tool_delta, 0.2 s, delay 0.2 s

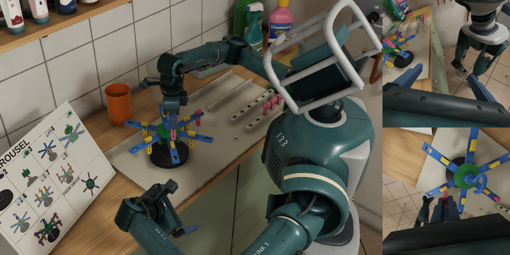R -59 876 1100, 1 100 0, 3 0 100, 11. L -27 906 781, 53 60 61, 48 38 -79, 110. Base. Camera 1091, 0 63 78, 100 0 0

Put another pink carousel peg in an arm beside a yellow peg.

R595484502499501434489 L500500500 B500500500
